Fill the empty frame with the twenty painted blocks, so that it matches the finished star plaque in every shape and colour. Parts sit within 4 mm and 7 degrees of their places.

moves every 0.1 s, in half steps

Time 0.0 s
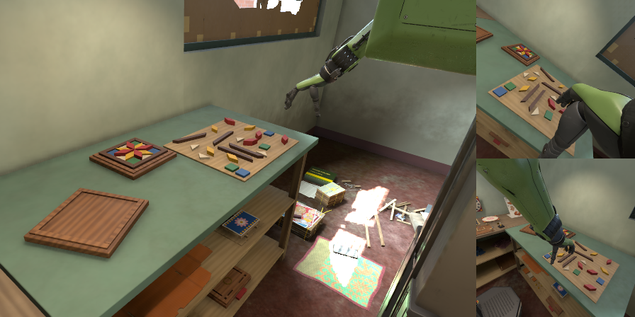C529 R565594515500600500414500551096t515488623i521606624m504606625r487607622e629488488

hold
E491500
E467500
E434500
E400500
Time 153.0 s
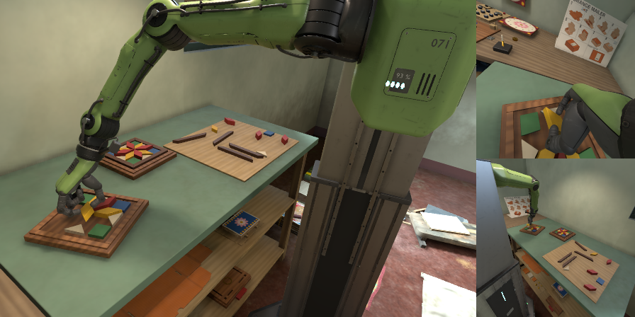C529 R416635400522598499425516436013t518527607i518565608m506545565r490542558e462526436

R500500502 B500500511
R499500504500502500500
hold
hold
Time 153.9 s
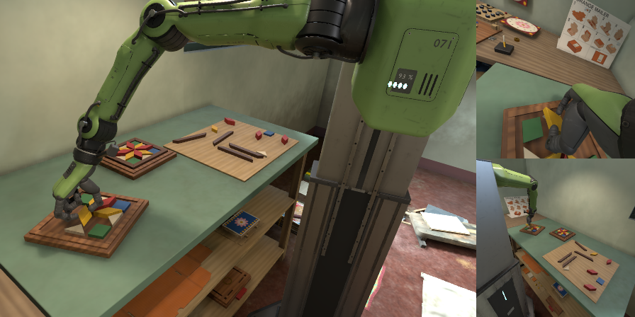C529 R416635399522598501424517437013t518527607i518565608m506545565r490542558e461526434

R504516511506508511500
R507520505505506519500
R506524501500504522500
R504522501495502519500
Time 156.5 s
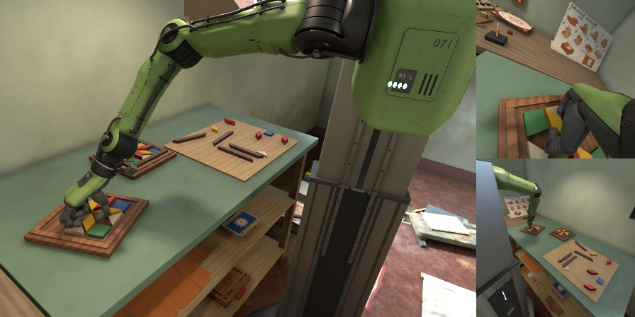C529 R417643400503600498419502441019t517523607i517570608m506544569r490541562e468536444

R500494500500500498500m500500505r500499504
R498488500503500494500m500499504r500499503
R493480507506492491500
R488474522505476485500r500500501
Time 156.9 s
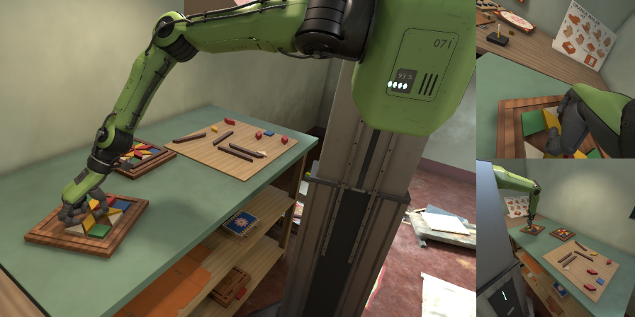C529 R416640401508600501422507438018t517524607i517570608m506543574r490540565e466533442

R492476545503462480500
R507484572501450482500
R528494594496444489500
R548498610491440494500
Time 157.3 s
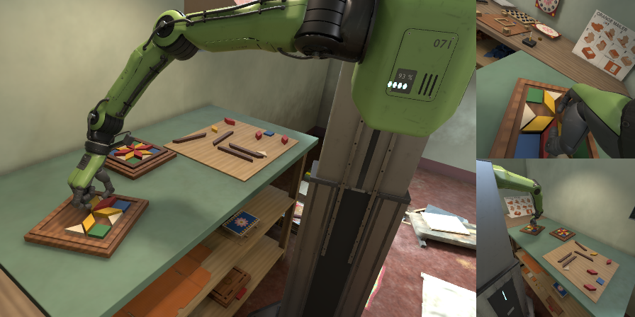C529 R418637414517598505445514418018t517524607i517570608m506543574r490540566e466532442

R559500614488440500500
R565502613485440505500
R563502601484448509500
R556502583484458511500
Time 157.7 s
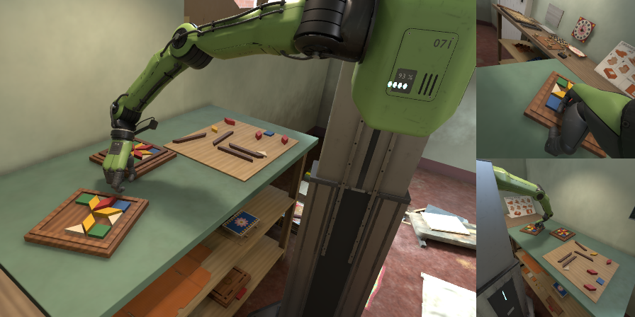C529 R431638439511599500486502401018t517524607i517570608m506543574r490540566e474538452

R541500556488470510500
R520500524
hold
hold
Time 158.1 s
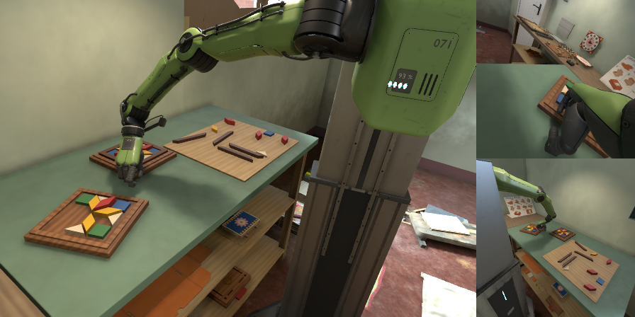C529 R434638444507600497495498400018t517524607i517570608m506543574r490540566e477541455

hold
B500500498
B500500493
B500500483
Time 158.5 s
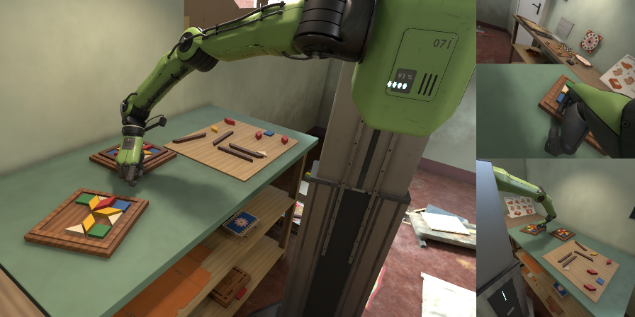C529 R435638445508600498494498400018t517524607i517570608m506543574r490540566e477541456

B500500473
R501500504 B500500464
B500500456
B500500448
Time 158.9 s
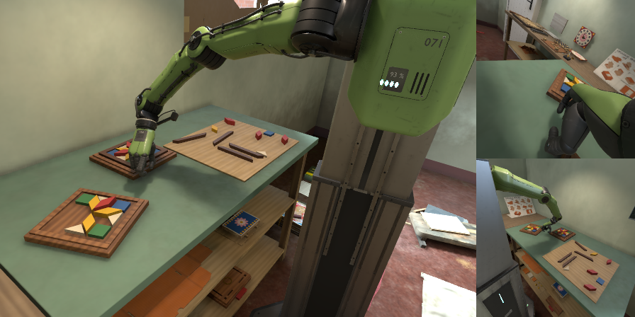C529 R440638462507600497483498401018t517524607i517570608m506543574r490540566e482541466

B500500441
B500500434
R502500502 B500500428
B500500423
